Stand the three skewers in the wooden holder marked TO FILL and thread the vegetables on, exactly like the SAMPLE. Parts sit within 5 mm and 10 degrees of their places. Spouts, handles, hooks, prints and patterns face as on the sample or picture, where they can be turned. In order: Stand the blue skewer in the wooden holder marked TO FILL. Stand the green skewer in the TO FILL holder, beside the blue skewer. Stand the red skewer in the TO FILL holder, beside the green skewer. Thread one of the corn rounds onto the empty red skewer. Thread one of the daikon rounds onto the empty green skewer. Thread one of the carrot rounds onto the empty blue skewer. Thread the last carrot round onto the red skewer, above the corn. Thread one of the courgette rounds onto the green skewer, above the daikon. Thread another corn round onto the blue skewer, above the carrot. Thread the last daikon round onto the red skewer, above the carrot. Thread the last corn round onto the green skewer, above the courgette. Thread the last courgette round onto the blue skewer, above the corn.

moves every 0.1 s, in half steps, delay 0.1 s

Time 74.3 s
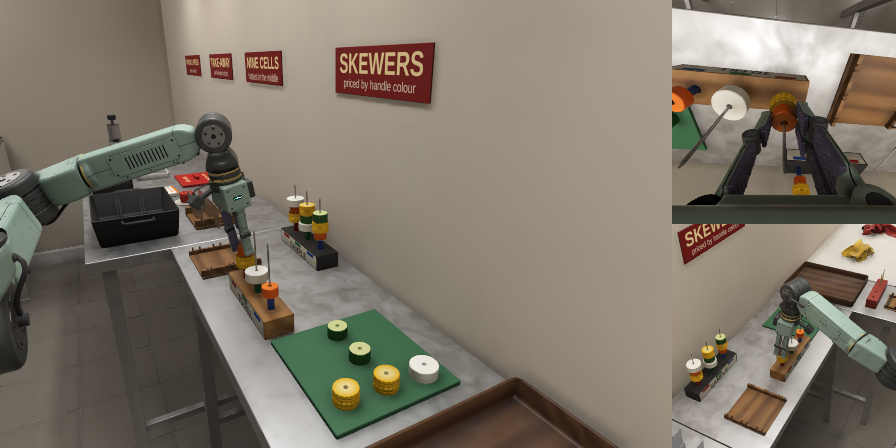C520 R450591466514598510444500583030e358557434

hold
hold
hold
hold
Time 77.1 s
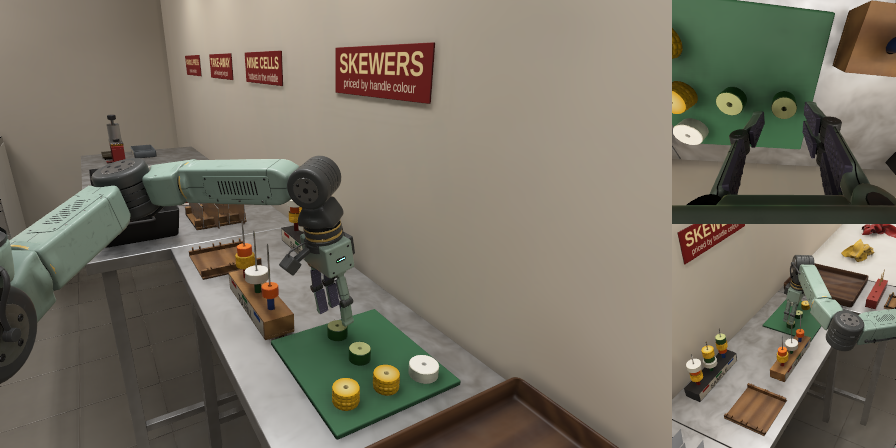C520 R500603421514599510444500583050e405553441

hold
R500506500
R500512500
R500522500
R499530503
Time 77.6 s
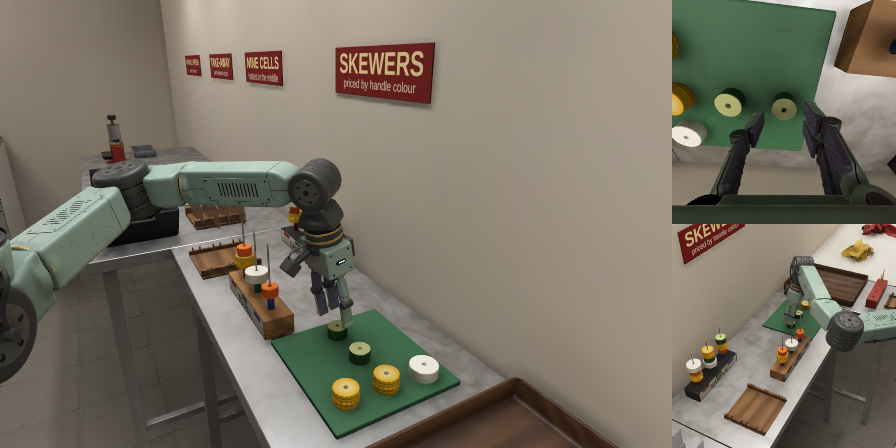C520 R500605421514599509444500583050e405553441

R500534500
R500528500
R500518500
R500512500
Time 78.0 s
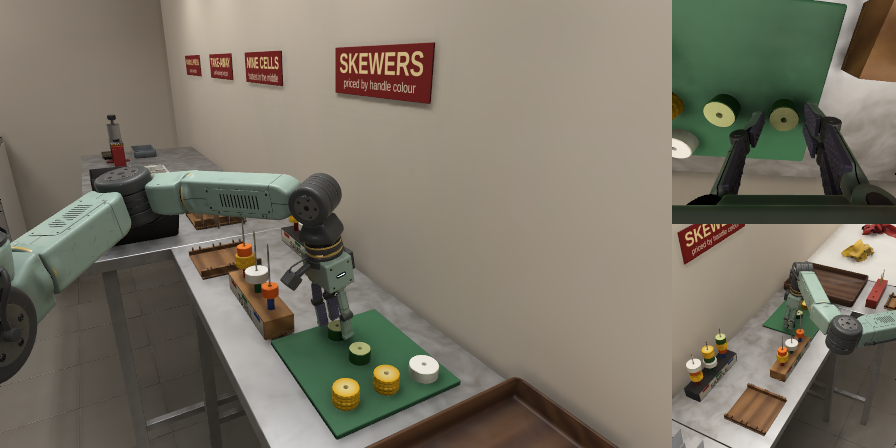C520 R500611422514599509444500583050e404556441

hold
R500502500
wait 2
R500500500500500500482
hold
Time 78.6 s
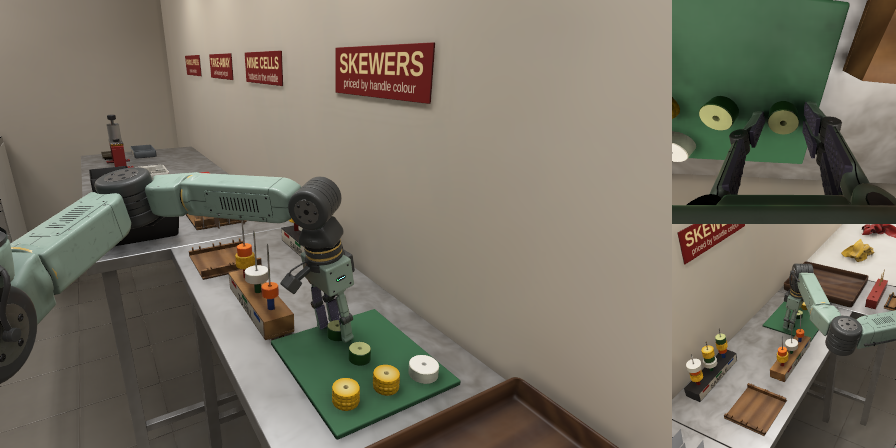C520 R500612422514599510444500583050e404557441

hold
hold
hold
hold
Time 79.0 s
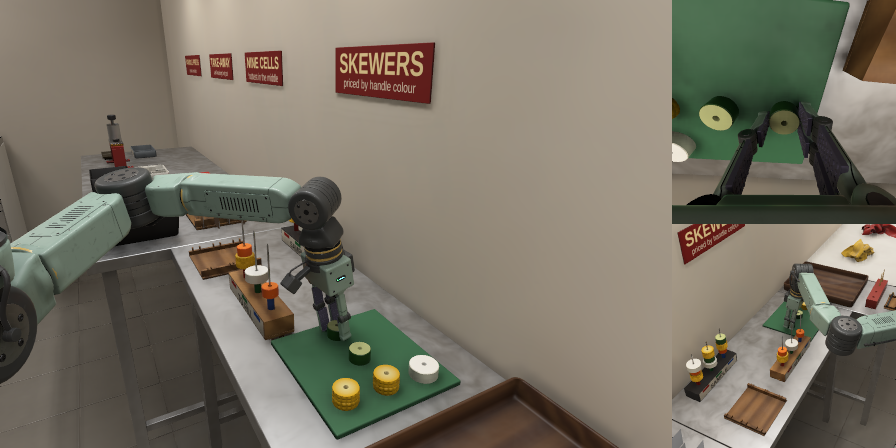C520 R500612422514599510444500583036e404557441

R500498500
R500490500500500500497
R498478501
R494458506
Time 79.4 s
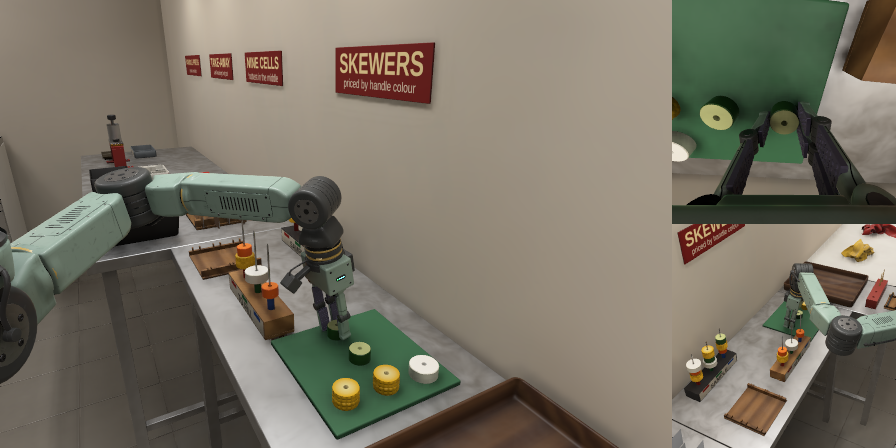C520 R500611422514599509444500583035e404557441

R487440513e489480498
R477424523
R466418532
R458416541
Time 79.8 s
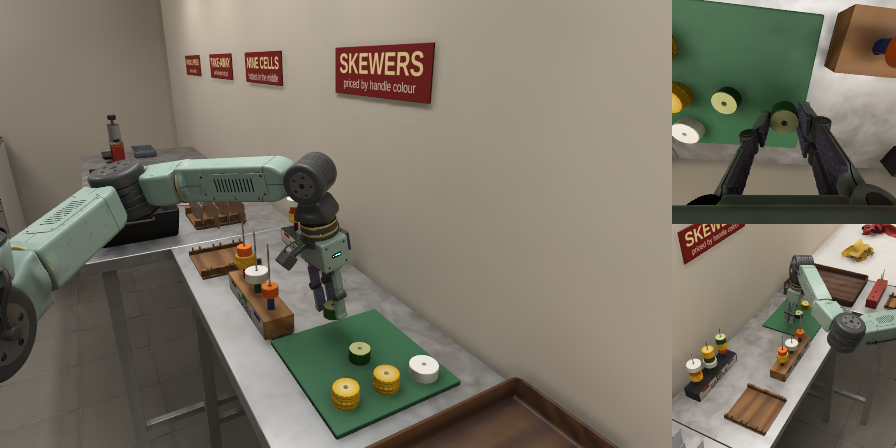C520 R497600424514598510444500583034e402553441

R454418546
R448426547
R443432551
R436434552
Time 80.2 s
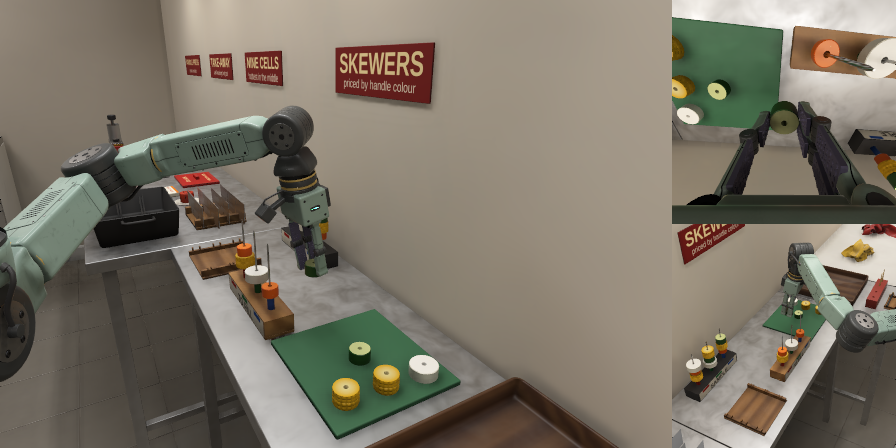C520 R488583433515598509444500583034e392546440

R434440552
R428450551
R424460549
R425474539e437494485
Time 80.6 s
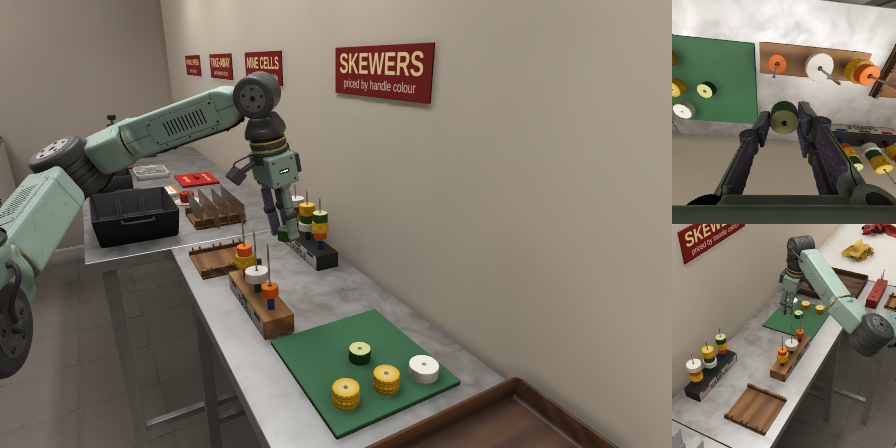C520 R474571444515598509444500583034e381543438

R435490525e437480478
R451500514e449480479
R469504504
R487506499
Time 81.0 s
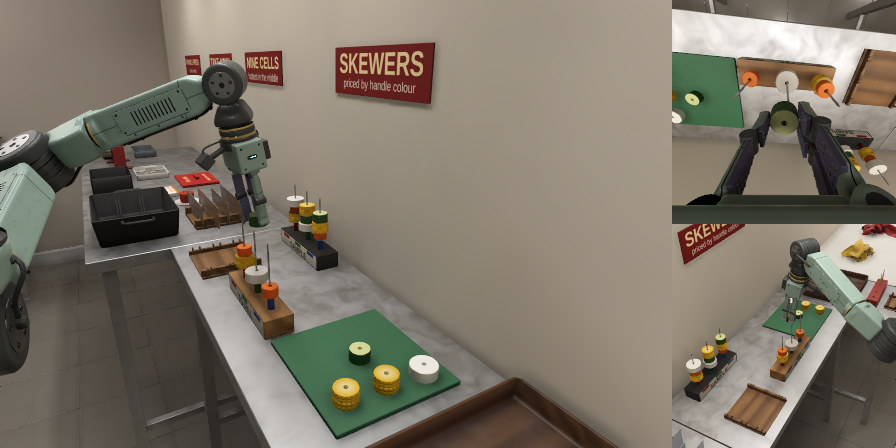C520 R460567450515598510444500583034e368540434

hold
hold
hold
R501504502
R501510502
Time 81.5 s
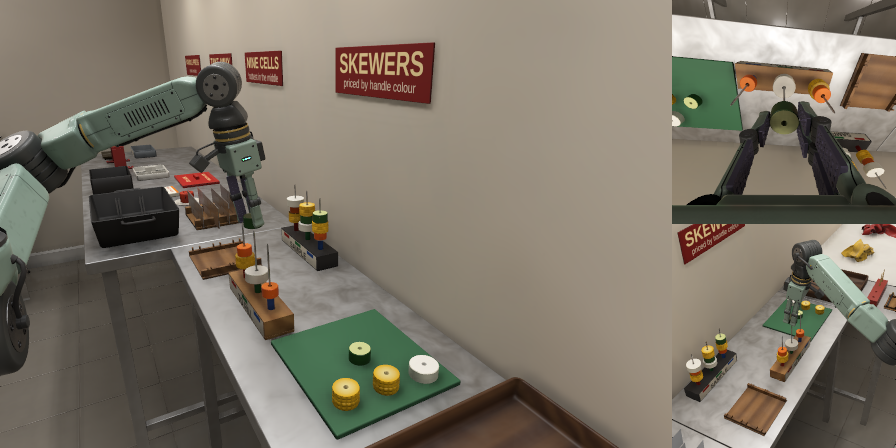C520 R459568450514598510444500583034e366541433

R500516500
R500520500
R500524500
R500528500
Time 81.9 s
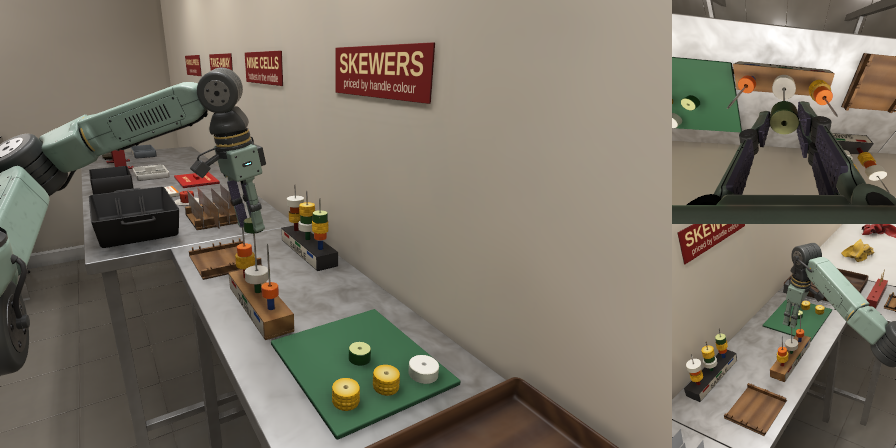C520 R459571450514598510444500583034e366542434

R500542500
R500554500
R500558500
R500560500
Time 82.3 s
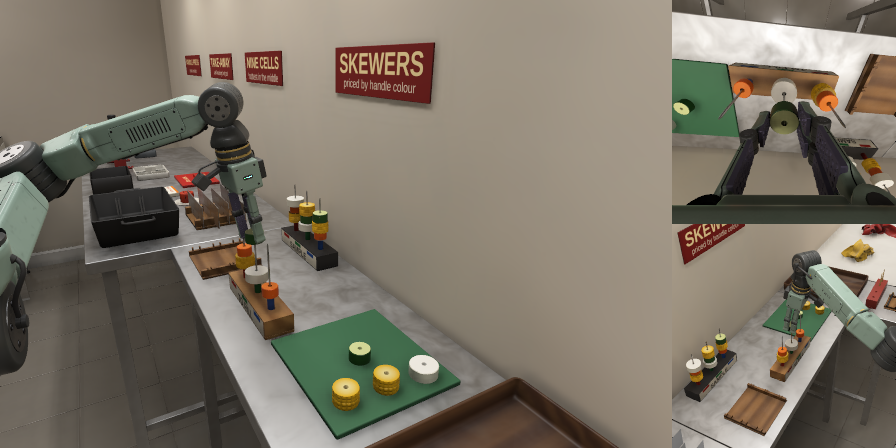C520 R459577450515598510444500583034e365546434

R500560500
R500558500
R500550500
R500540500
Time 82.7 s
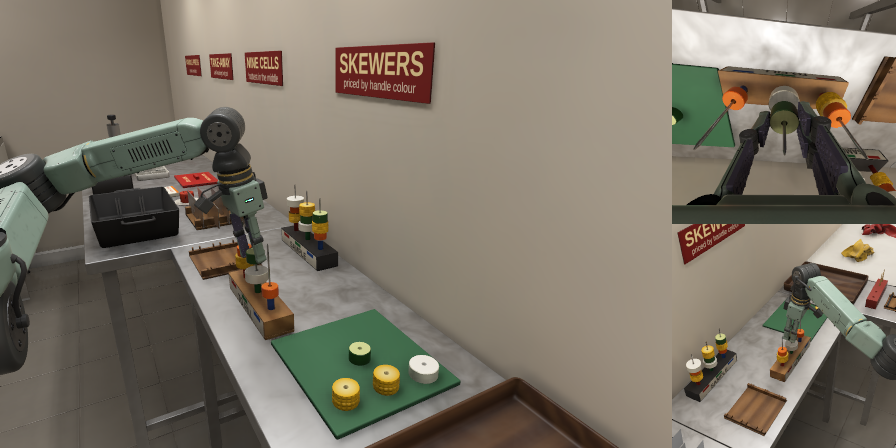C520 R459588450515598510444500583034e363551435

R500526500
hold
R500506500
R501504502
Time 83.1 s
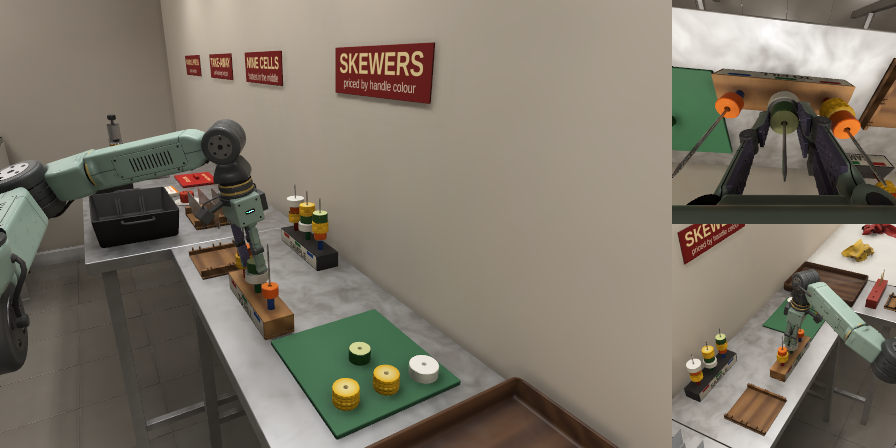C520 R459592450515598510444500583034e362553435

hold
hold
hold
R500500500
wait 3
R500500500500500500519
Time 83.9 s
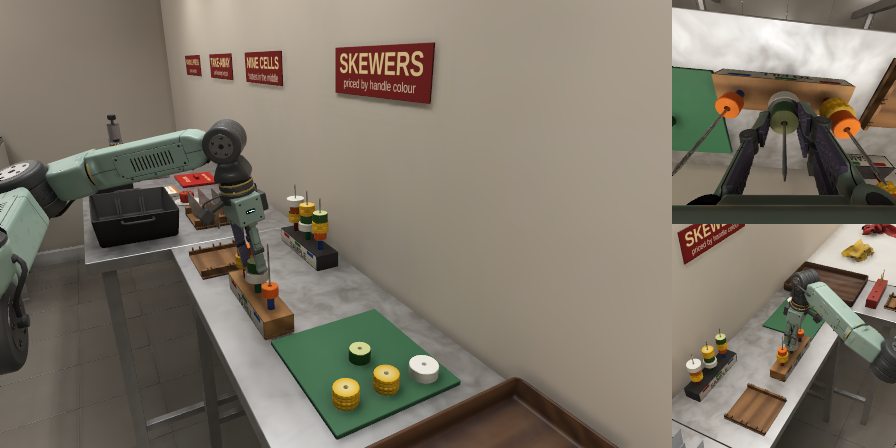C520 R459592450514598510444500583034e362553435

hold
hold
hold
hold
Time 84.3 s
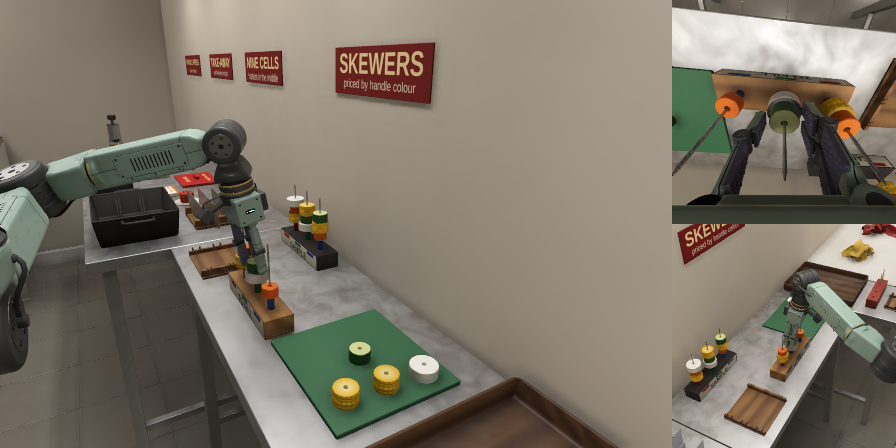C520 R459592450514598510444500583050e362553435

hold
R501496502
R508488504
R518472509
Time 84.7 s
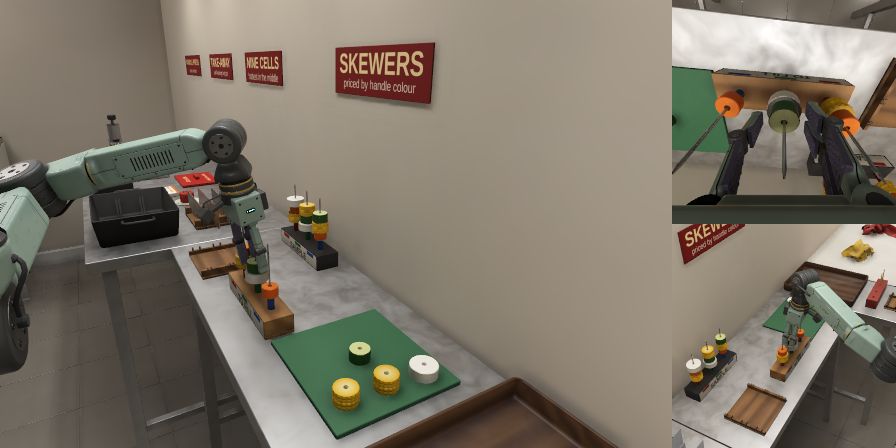C520 R459592450514598510444500583054e363553435

R538452518
R559440516
R582444500
R591460475
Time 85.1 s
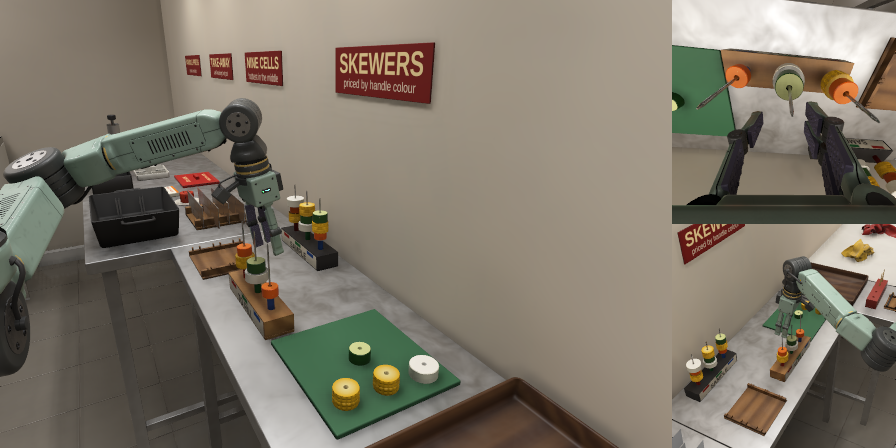C520 R470580453514599509444500583054e376546437

R588482445
R574500421
R564512406
R553520399
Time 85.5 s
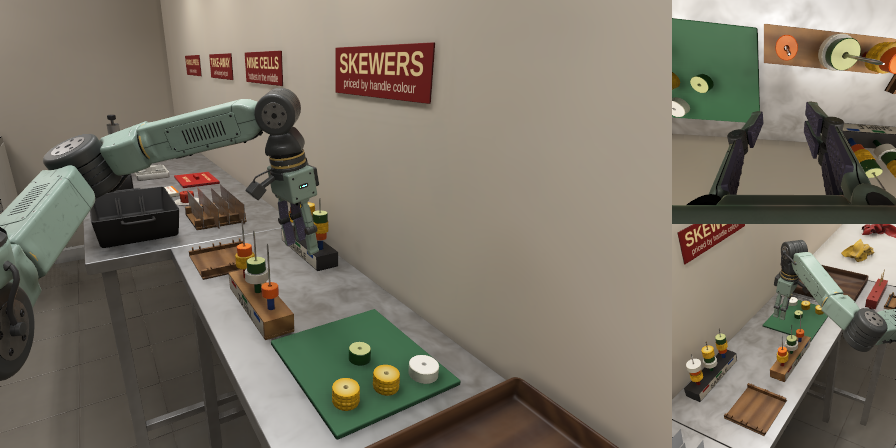C520 R485579440514599510444500583054e388542438

R544526398
R537528398
R535530394
R532532397
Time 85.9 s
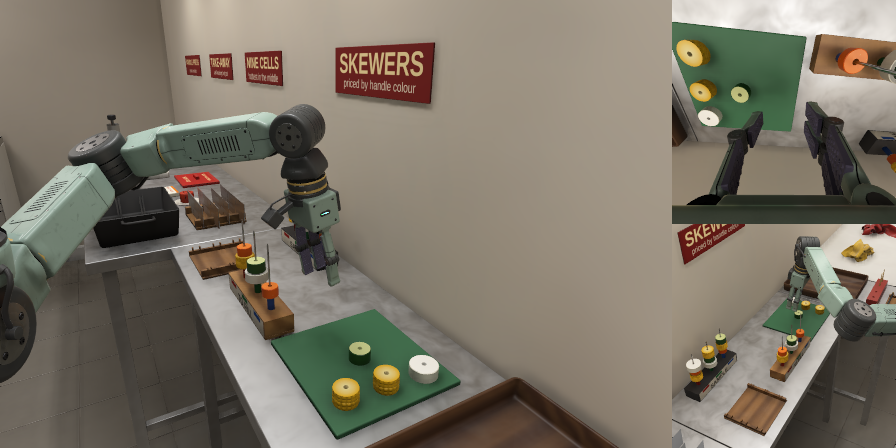C520 R494584419514599510444500583054e399541438

R528536394
R524538397
R522540396
R519542403
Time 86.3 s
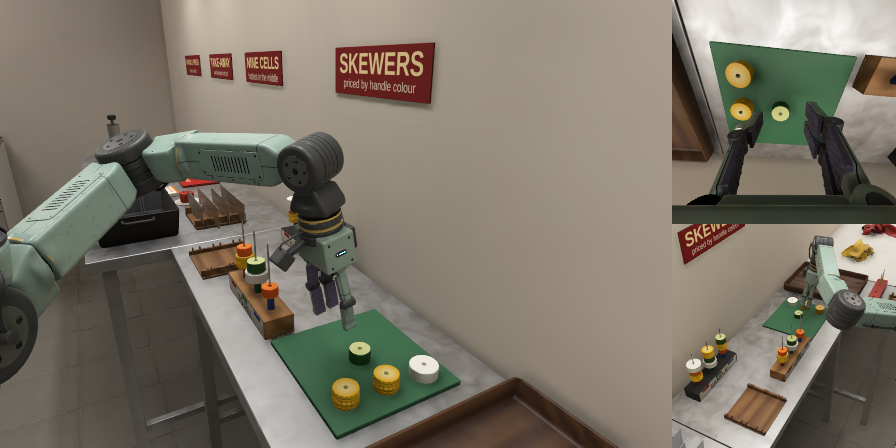C520 R500592397514599510444500583054e411540436

R514546413
R510544433
R505536461
R502522482
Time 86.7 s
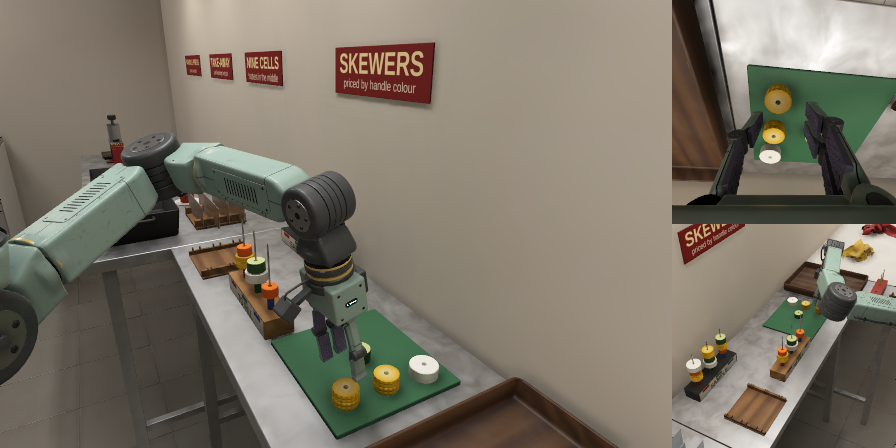C520 R503601381514599510444500583054e423540433

R501512494
hold
hold
hold
R498504501
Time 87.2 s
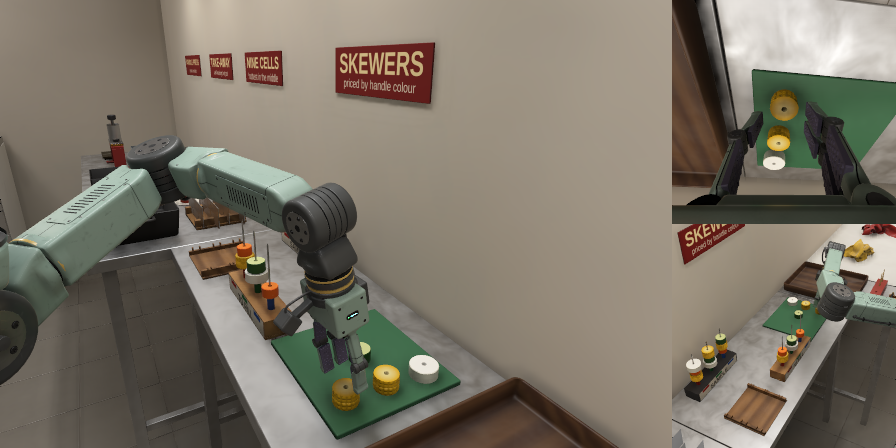C520 R503603380514599509444500583054e425542432

R498512501
R498522501
R500530500
R500532500
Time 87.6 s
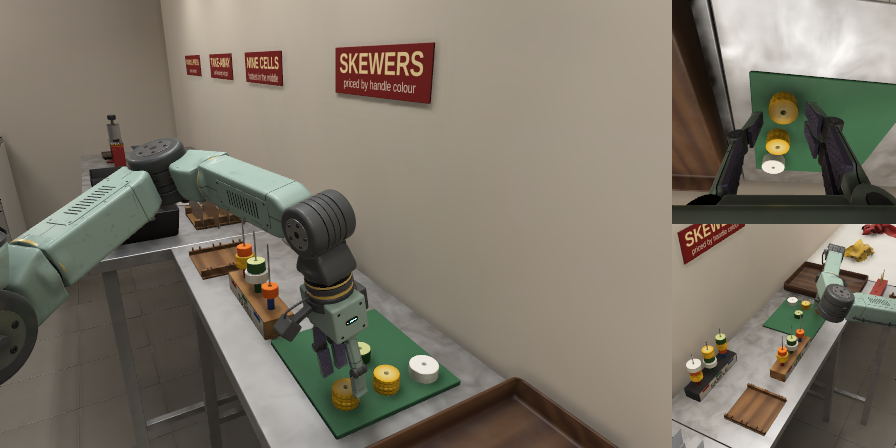C520 R503607380514599509444500583054e425543433

R500528500
R500520500
R500512500
hold
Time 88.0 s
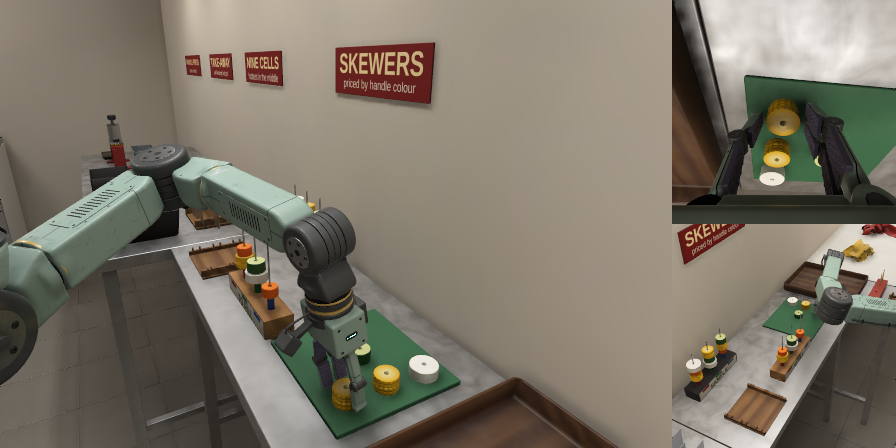C520 R503611380514599509444500583054e426545433

hold
hold
R500500500500500500479
hold
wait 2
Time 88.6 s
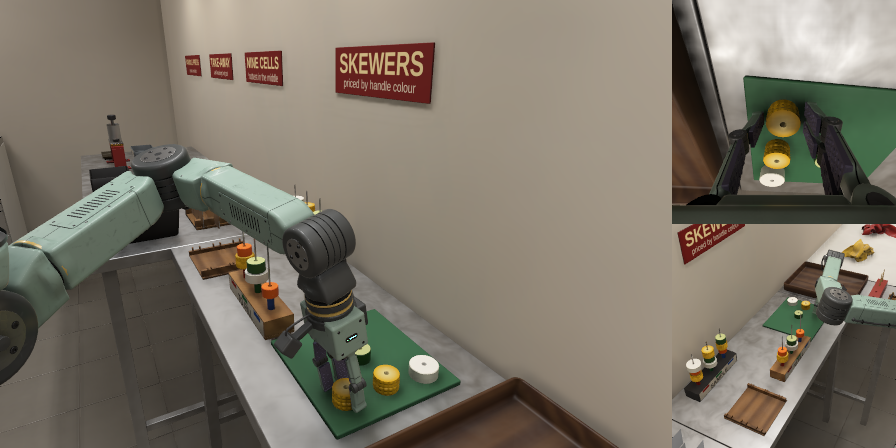C520 R503612380514599509444500583045e426545433

hold
hold
hold
hold
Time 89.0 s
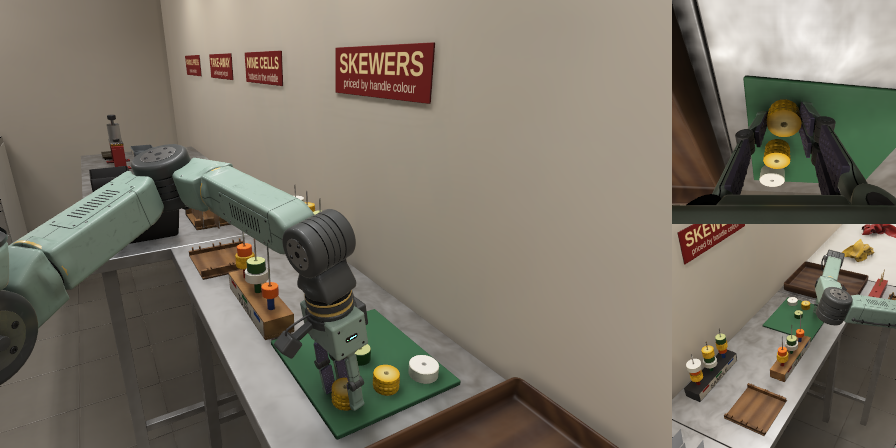C520 R503611380514599509444500583041e426545433

R500494500
R500486500500500500490
R497470507
R494450516
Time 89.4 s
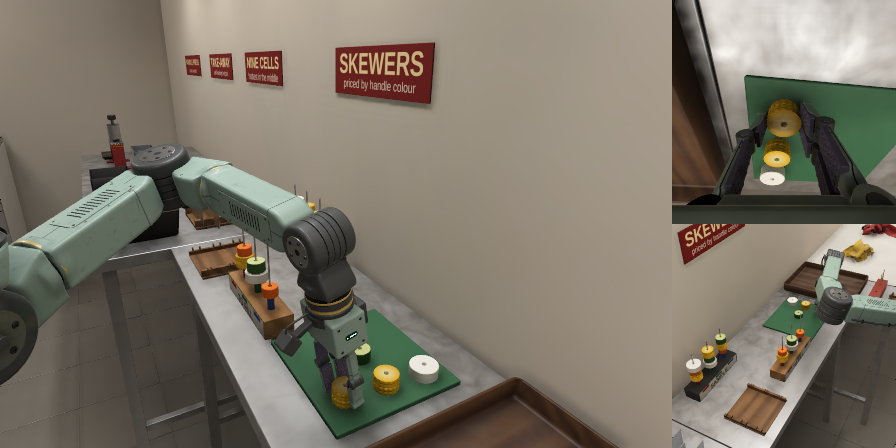C520 R503610380514599509444500583040e426545433

R486434529
R479426543
R473422560
R470426566
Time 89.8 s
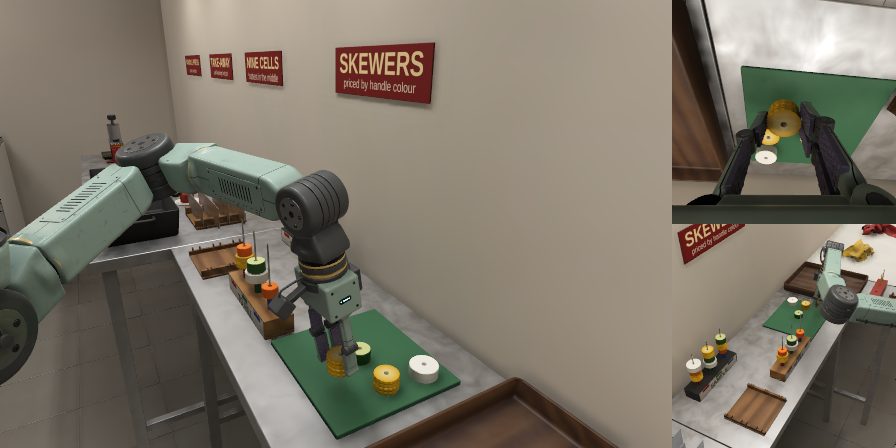C520 R500598385514598509444500583040e419540434

R466432571
R464436575
R460442577
R457446580
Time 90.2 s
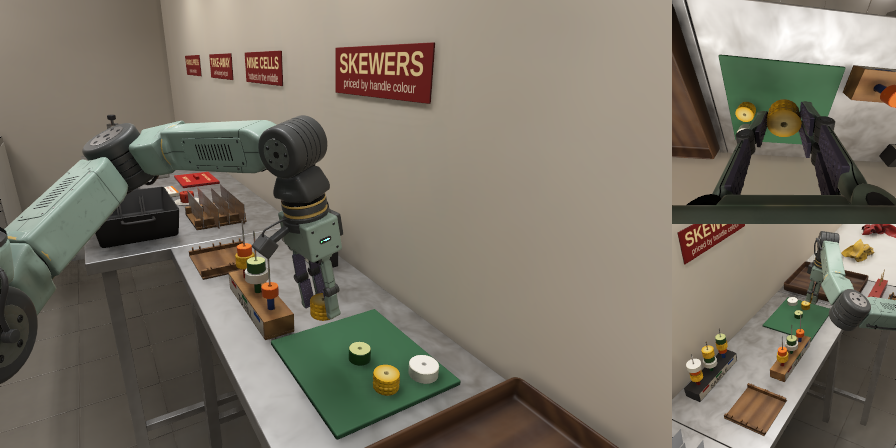C520 R493583400515599509444501583040e405537436

R456450578
R453452580
R450458580
R444464579
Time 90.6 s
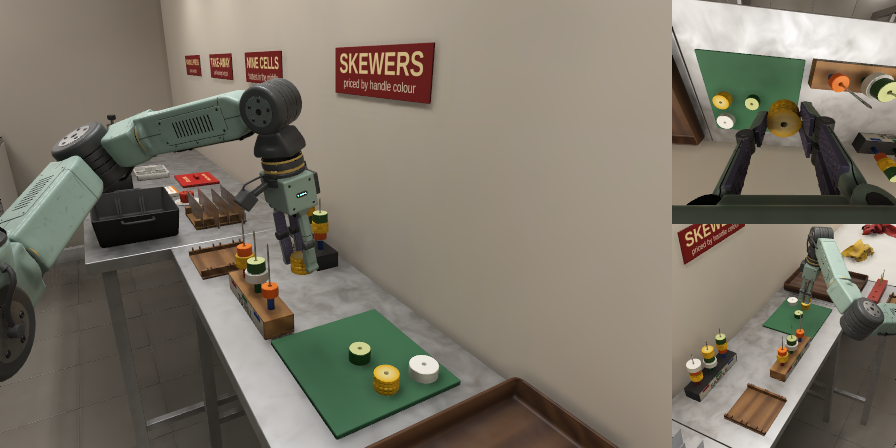C520 R484572416515599509444501583040e392537437

R442474571
R446486556
R455496537
R467504520
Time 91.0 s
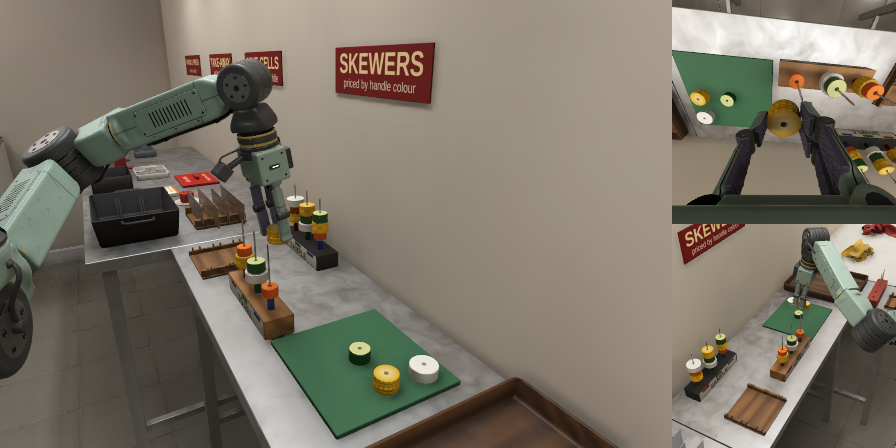C520 R471566432515598509444501583040e378540436

R478508507
hold
hold
hold
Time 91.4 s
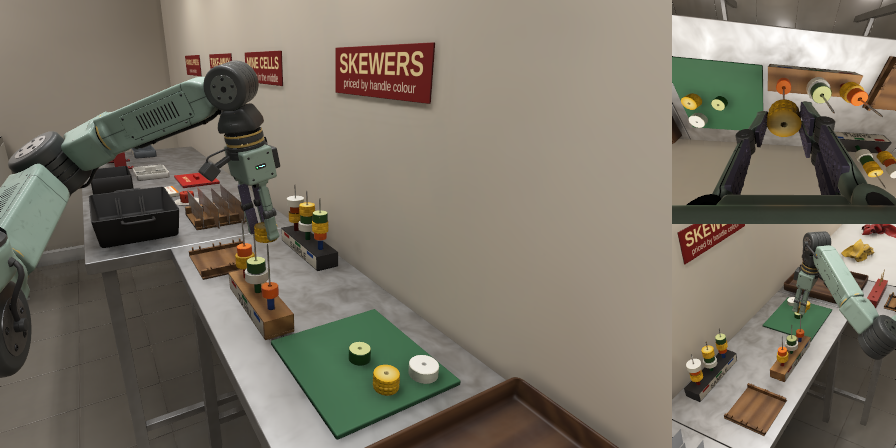C520 R467568433515598509444500583040e375541436

R503504501
R504508499
R502516499
R500520500
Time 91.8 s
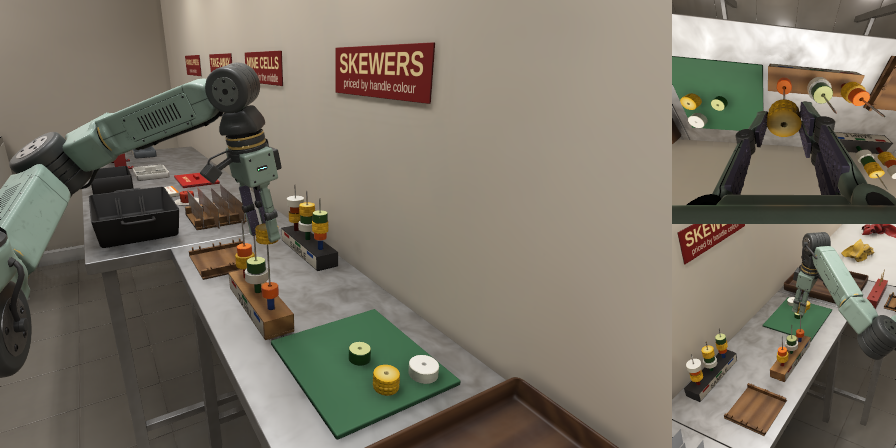C520 R468569433514599509444500583040e376542436

R500524500
R500530500e491510501
R500546500
R501564502
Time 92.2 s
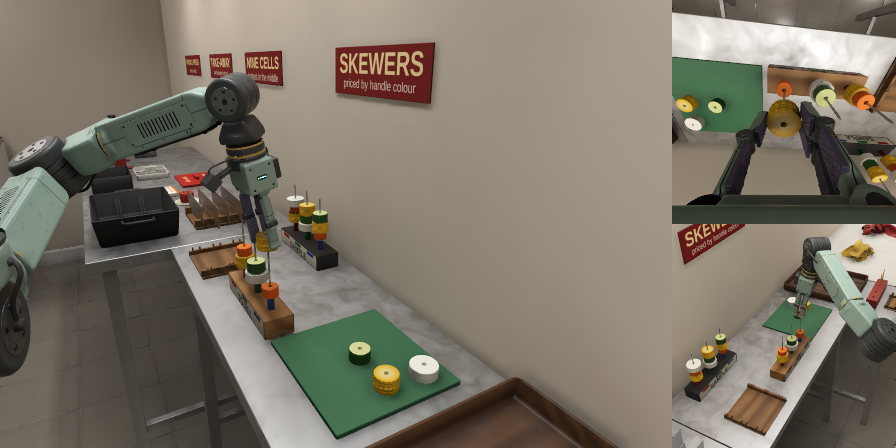C520 R468572433515598510444500583040e375543437

R501576502
R502578499
R500578500
R501574502
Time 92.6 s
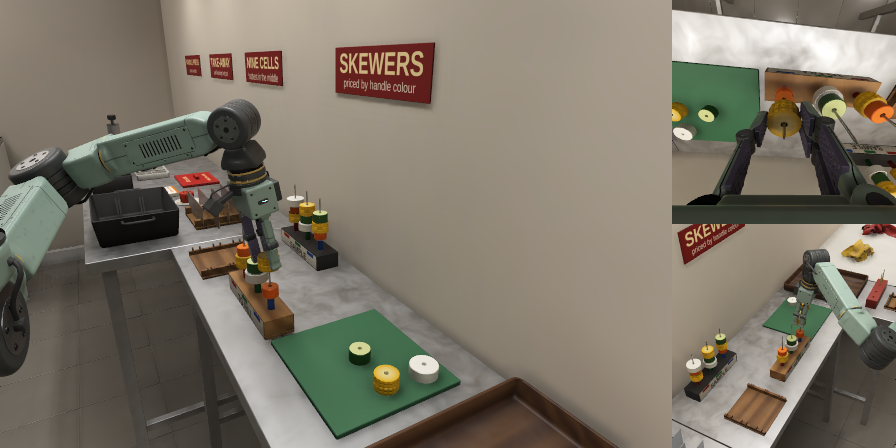C520 R468585433515598510444500583040e373550438

R500566500
R502554499
R502538499
R500524500
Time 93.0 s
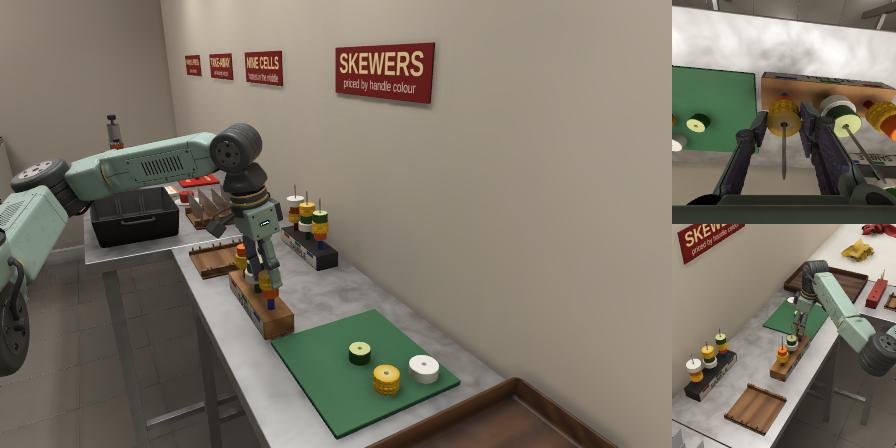C520 R468592433515598510444500583040e372553438

R500512500
R501502502
R503498501
hold
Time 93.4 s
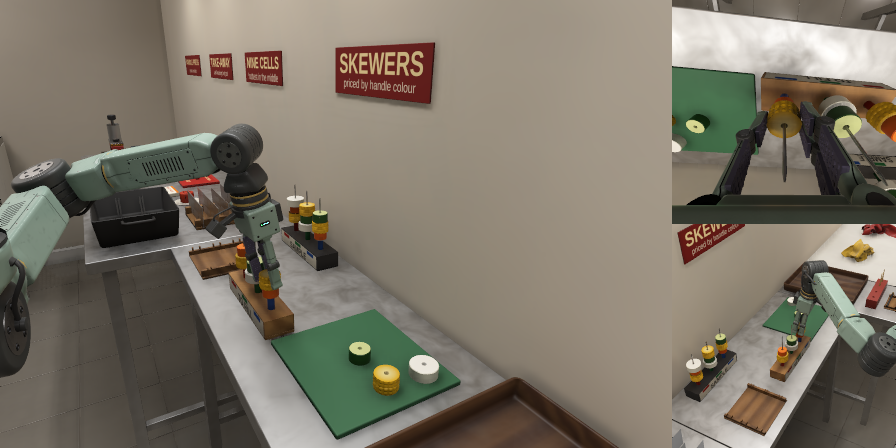C520 R468592433514598509444500583040e372553438

R499498498
hold
hold
R500500500500500500520
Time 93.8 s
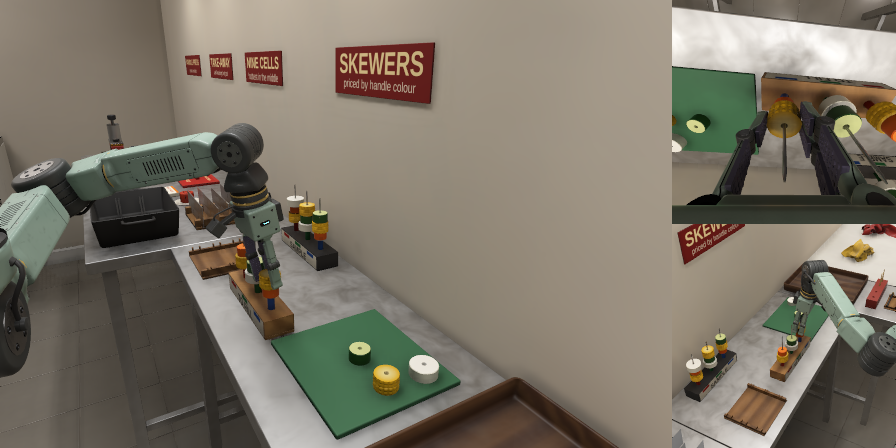C520 R468592433514598510444500583040e372553438

hold
hold
hold
hold
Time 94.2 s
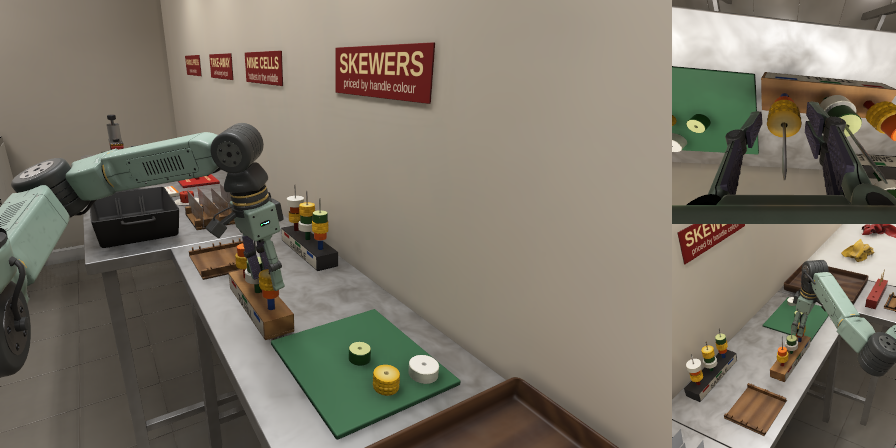C520 R468592433514598510444500583060e372553438

hold
R500498500
R504488502
R511474505
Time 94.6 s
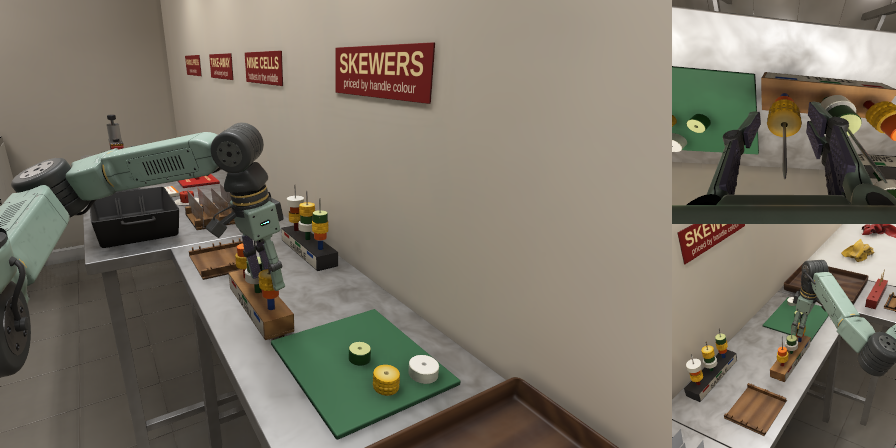C520 R468591433514598510444500583060e372552438

R527452511
R546436515
R572442502
R593460488
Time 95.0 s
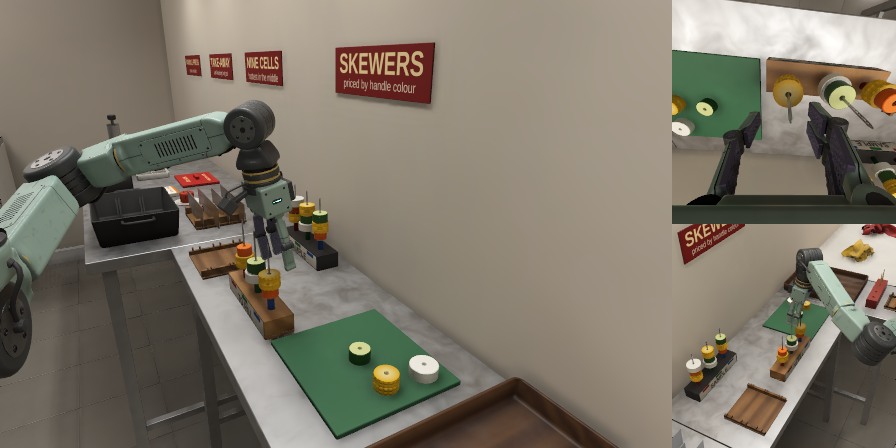C520 R475581436514599509444500583060e378548438

R604484468
R603502457
R600516445
R594526439
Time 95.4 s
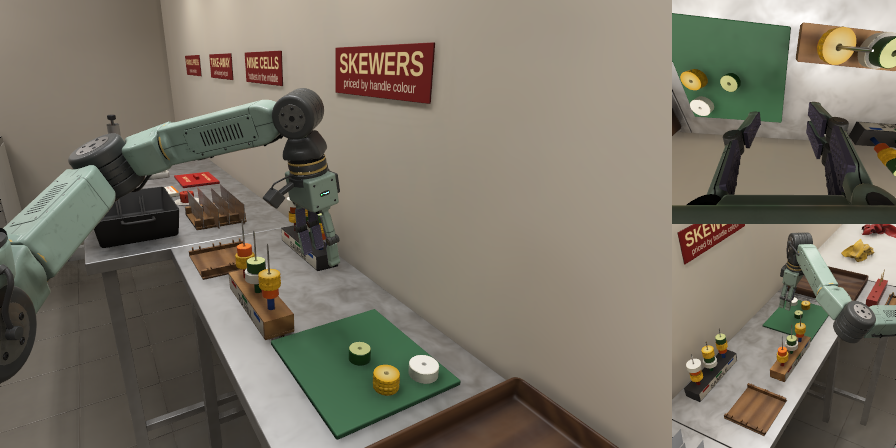C520 R496578429514599509444500583060e399542438

R587532436
R587536432
R583540430
R579544427
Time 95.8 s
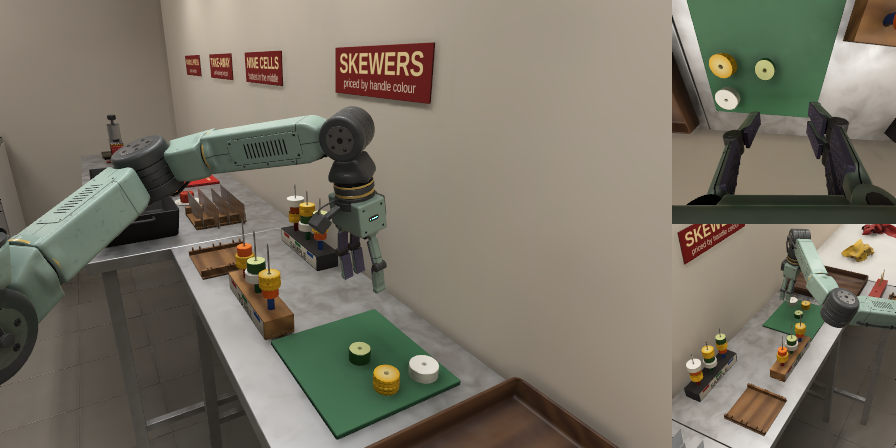C520 R514585415514599510444500583060e418542435

R574550428
R571552430
R560554438
R547552451
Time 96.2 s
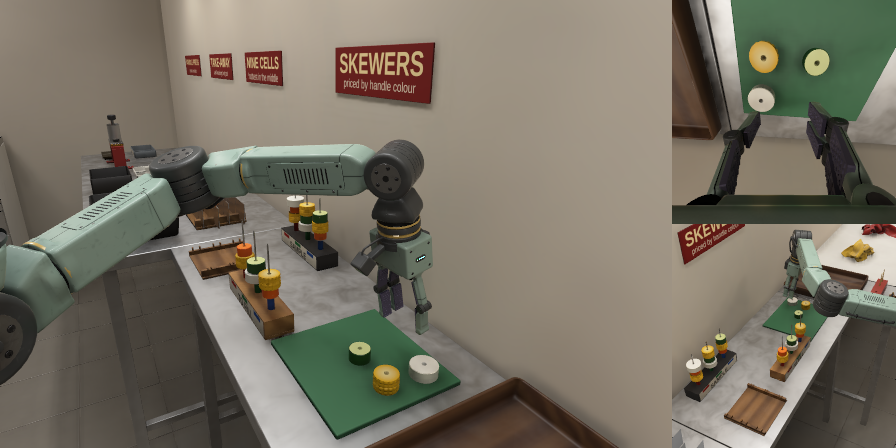C520 R529595400514599510444500583060e436545429

R529544471
R514530485
R504516495
hold
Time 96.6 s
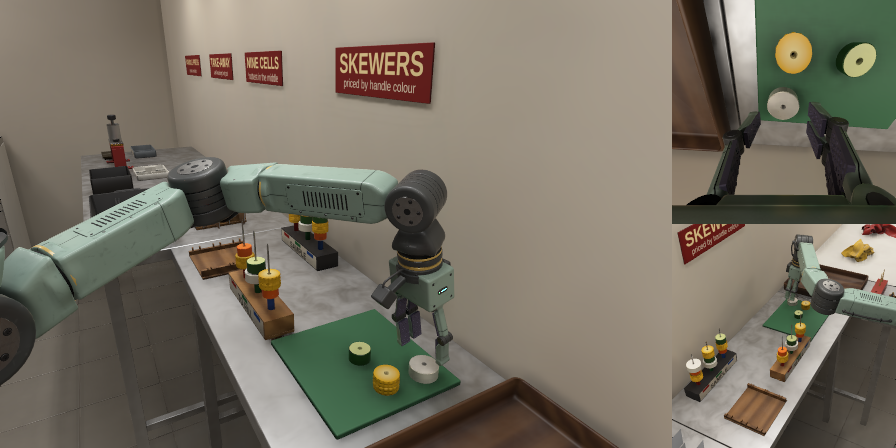C520 R535603395514599510444500583060e444549425

hold
hold
R500504500
R500512500
R500524500
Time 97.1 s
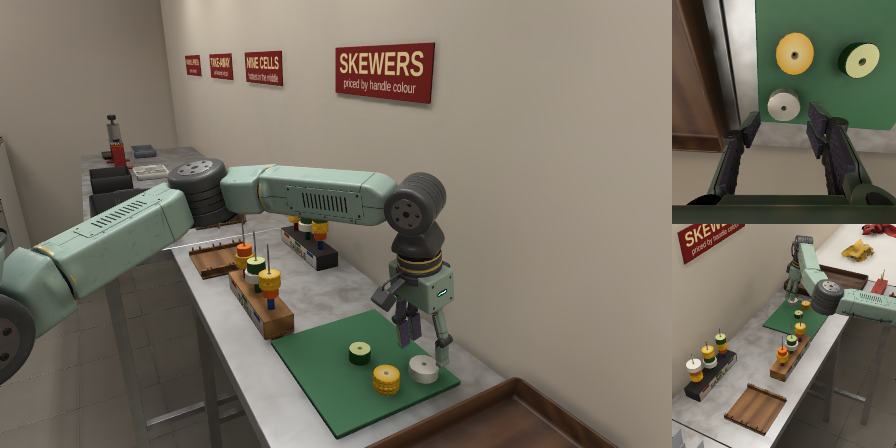C520 R535604395514599510444500583060e443550425

R500532500
R500532500
R500526500
R500518500
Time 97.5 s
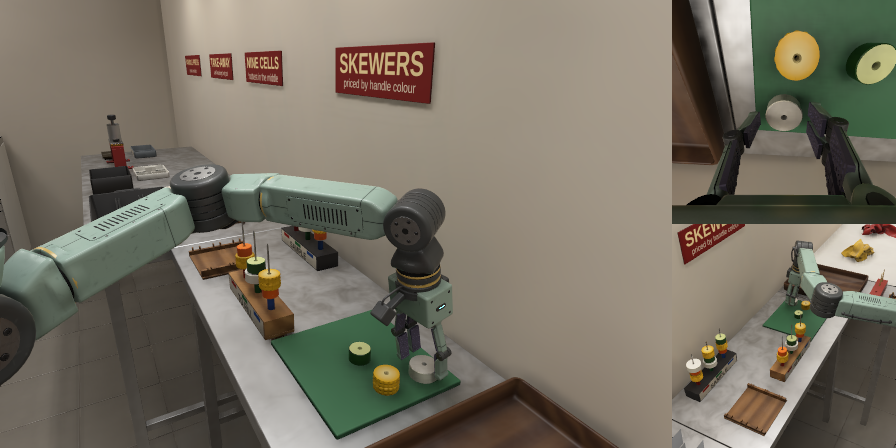C520 R535610395514599510444500583060e444552426

R500512500
hold
hold
hold
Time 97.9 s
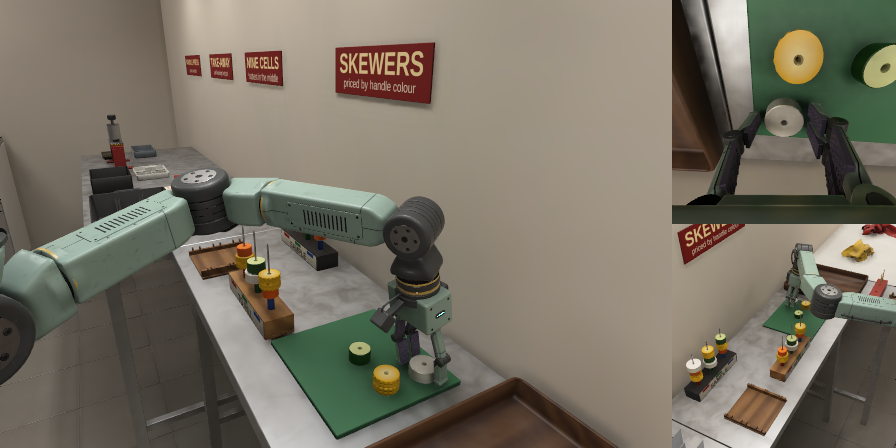C520 R535612395514599510444500583060e444554426

R500500500500500500482
hold
hold
hold
hold
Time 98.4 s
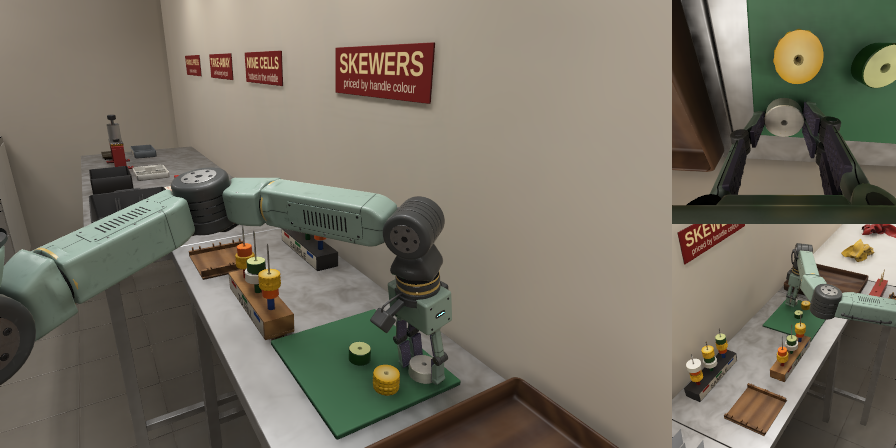C520 R535612395514599510444500583047e444554426

hold
hold
R500500500500500500494
R498494501
R497484502
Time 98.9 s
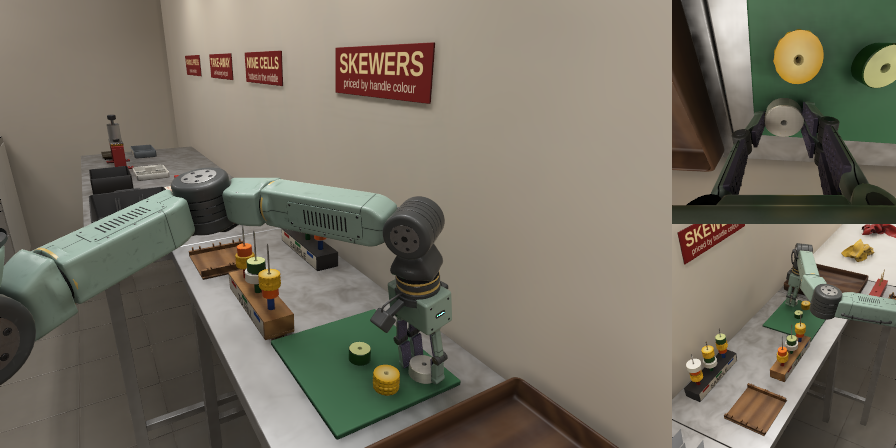C520 R535612395514599510444500583046e444554426

R490466509
R477448520
R462436533
R445430544
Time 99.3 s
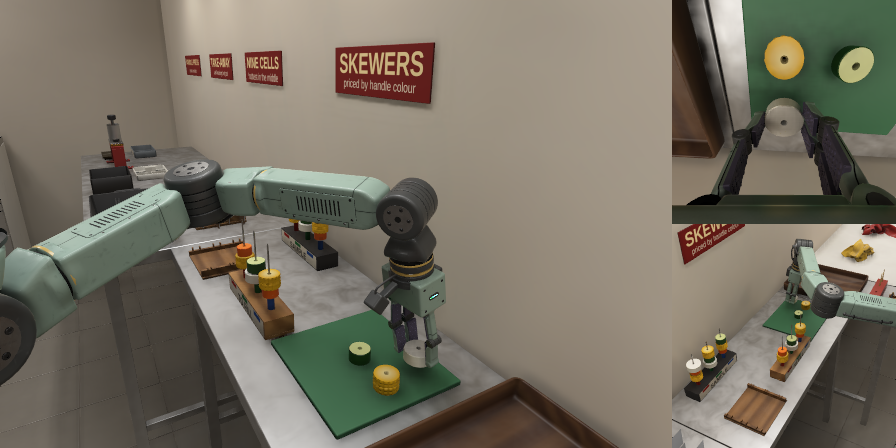C520 R530602398515598510444500583046e438549428

R433432555
R429440560
R426444562
R424446563
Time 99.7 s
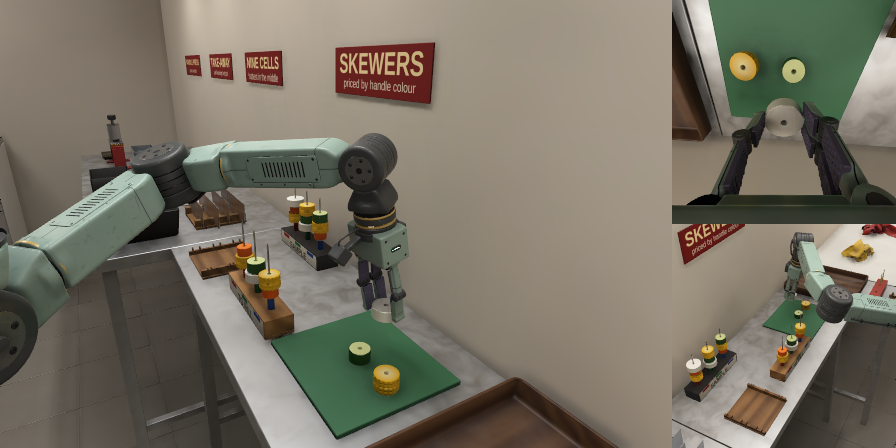C520 R518591409515598510444500583046e427544433

R424450563
R424454566
R422458567
R419458566
